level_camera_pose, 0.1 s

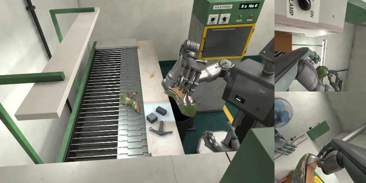R 205 531 636, -37 74 -57, 11 -57 -81, 1, tips 17 55 144, 26 83 151, 5 65 149, -14 62 143, -33 67 130. L 338 646 500, -33 -70 64, 91 -4 42, 90, tips 18 -2 148, 25 -110 150, 5 -110 149, -15 -110 145, -33 -112 128. Camera 1061, -2 64 77, 100 4 0
R551633409463574443511443419001t500500500i500500500m500500500r500500500l500500500 L585662375467430564591496542090t500500500i500500500m500500500r500500500l500500500

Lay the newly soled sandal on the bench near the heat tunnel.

R550646406462574445509443418000t503526486i498475493 L585662375468430564591496542090m500499500
